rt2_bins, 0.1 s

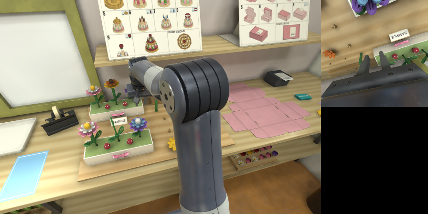R 597 86 163, 28 1 -96, 2 100 2, 30. Base. Head -14 41. Camera 23 133 634, 73 -18 -66, -24 -97 0

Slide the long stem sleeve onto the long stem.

0 137 112 120 127 122 129 185 128 128 128 128 128
